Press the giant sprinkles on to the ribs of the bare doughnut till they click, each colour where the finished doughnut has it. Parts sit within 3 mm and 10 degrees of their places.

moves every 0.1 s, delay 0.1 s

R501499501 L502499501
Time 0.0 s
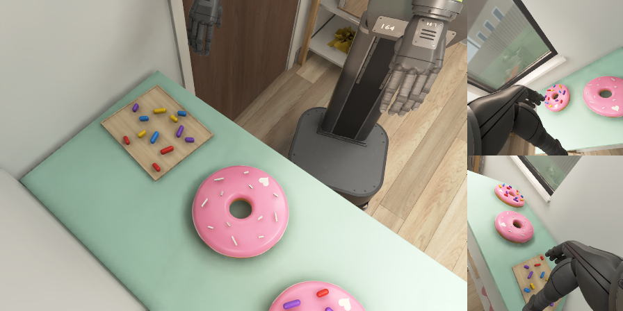C560 R487649417500600500468500405081t513490603i518589604m503590605r489590602l476588586e509638503 L566610346500600500532500595080t513510603i518411604m503410605r489410602l476412586e648568388

R502497501 L502497501
R502490501e500491500 L502491501e498492500
R502481500e500482500 L501482501e498483500
R501472500e499474499 L501473501e498475500
R501465501e498470498 L502466501e498472500
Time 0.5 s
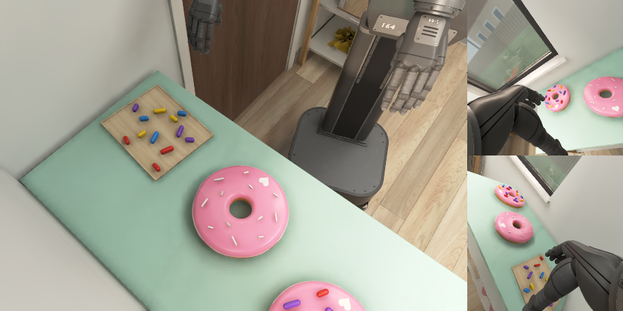C560 R487645417500600500468500405081t513490603i518589604m503590605r489590602l476588586e509634503 L566607346500600500532500595080t513510603i518411604m503410605r489410602l476412586e648564389

R501465501e499470498 L502465501e498472500
R502468501e499471499 L502468501e498472500
R502470501e500471499 L502470501e498472500
R502471501e500472500 L501471501e498472500
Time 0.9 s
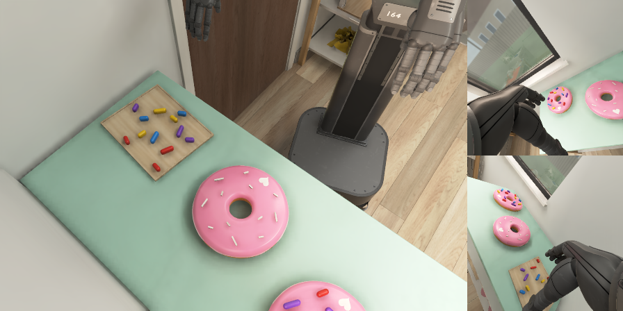C560 R487635417500600500468500405081t513490603i518589604m503590605r489590602l476588586e509625503 L566596346500600500532500595080t513510603i518411604m503410605r489410602l476412586e648555389

R501472501e500472500 L502472501e498472500
R501476501e501473502 L502476501e499473499
R501484500e501480502 L502484501e499479499
hold
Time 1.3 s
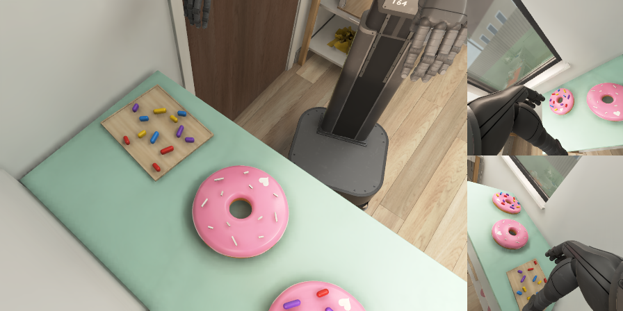C560 R487626417500600500468500405081t513490603i518589604m503590605r489590602l476588586e509616503 L566588346500600500532500595080t513510603i518411604m503410605r489410602l476412586e648546388

hold
hold
hold
hold
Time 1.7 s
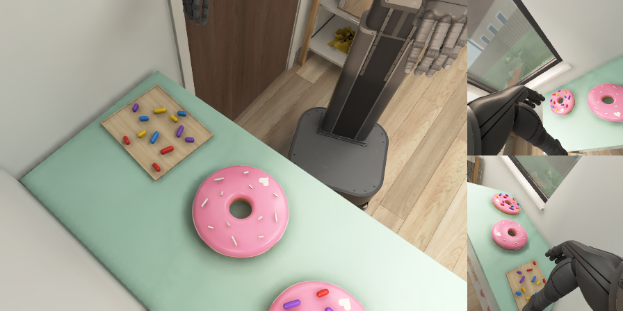C560 R487625417500600500468500405081t513490603i518589604m503590605r489590602l476588586e509615503 L566587346500600500532500595080t513510603i518411604m503410605r489410602l476412586e648545388

L502499501
B504502496
R502499501 B513505488
B525509477
B536513467
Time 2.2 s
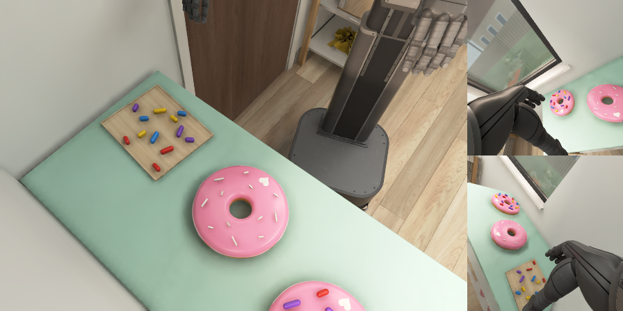C560 R487625418500600500465500406081t513490603i518589604m503590605r489590602l476588586e511615502 L564586345500600500534500594080t513510603i518411604m503410605r489410602l476412586e645545382

B544516460
B550518454
B554519450
B556520449
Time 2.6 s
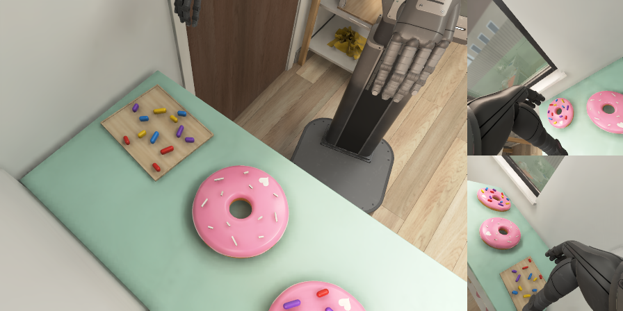C560 R482625413500600500454500411081t513490603i518589604m503590605r489590602l476588586e517615495 L549587332500600500546500589080t513510603i518411604m503410605r489410602l476412586e634545358

B555519450
B551518453
B545516458
B537513466
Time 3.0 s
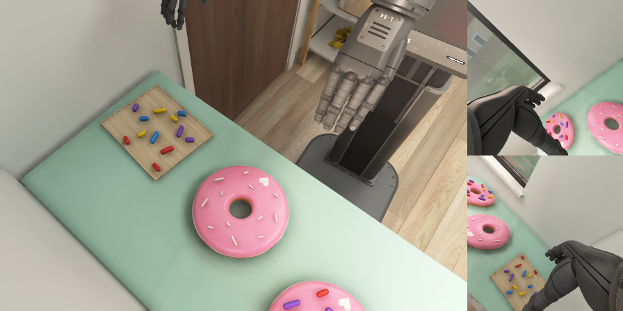C560 R476626411500600500441500419081t513490603i518589604m503590605r489590602l476588586e523615487 L530587320500600500559500581080t513510603i518411604m503410605r489410602l476412586e619545335

B527510475
B516506485
hold
hold
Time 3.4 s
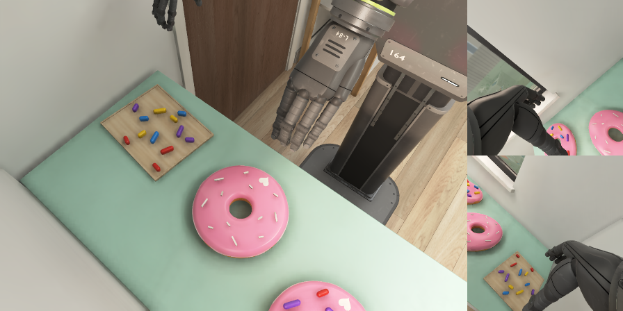C560 R473626410500600500436500423081t513490603i518589604m503590605r489590602l476588586e525616484 L521587316500600500564500577080t513510603i518411604m503410605r489410602l476412586e613545327

hold
hold
hold
hold
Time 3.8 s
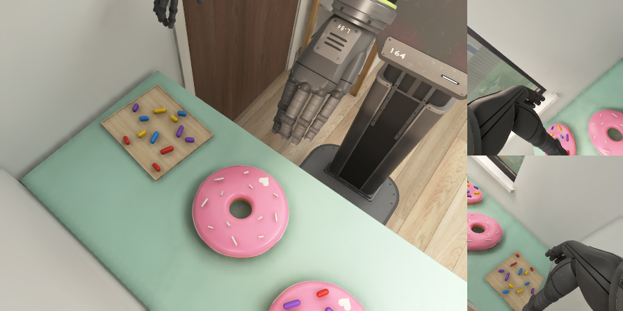C560 R473625411500600500436500423081t513490603i518589604m503590605r489590602l476588586e525615484 L522587317500600500564500577080t513510603i518411604m503410605r489410602l476412586e613545327

hold
hold
hold
Rm500498500
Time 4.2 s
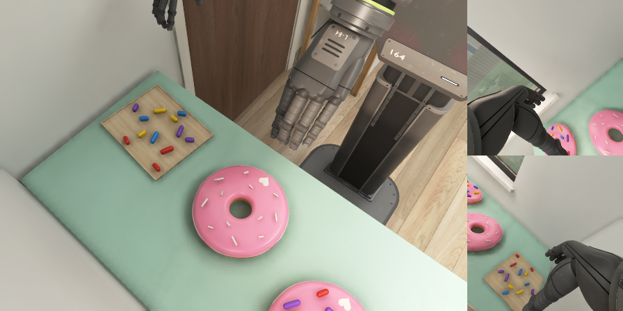C560 R473625411500600500436500423081t513490603i518589604m503590605r489590602l476588586e525615484 L522587317500600500564500577080t513510603i518411604m503410605r489410602l476412586e613545327

Ri498500500m500483498r500489501l500497502
Ri496500500m500460486r500467495l501480506
Ri496500500m501453466r501449473l505453495
Ri497500500m502468462r502458459l506449470
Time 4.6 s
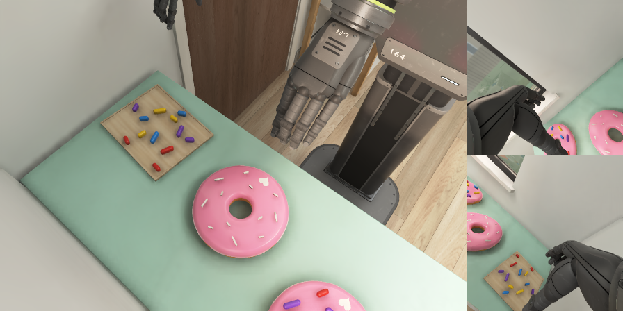C560 R473625411500600500436500423067t513490603i514589604m504549590r490554595l478563592e525615484 L522587317500600500564500577080t513510603i518411604m503410605r489410602l476412586e613545327

Rm501487473r502480461l504469461
Rr501495482l501493471
Rm500499496l500500490
Rt500501500i500499500r500500497l500501496
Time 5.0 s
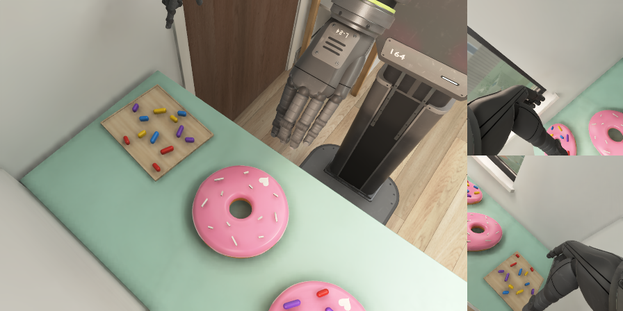C560 R473625411500600500436500423060t513489603i513589604m505536563r492533559l482532552e525615484 L522587317500600500564500577080t513510603i518411604m503410605r489410602l476412586e613545327

R500507500500497500500t500506501i500494501
R498518500500493500500t500511501i500489501e502509500
R495537499500490500500t500515501i500485501e504517500
R492555499500488500500t500513500i500486500e506527499
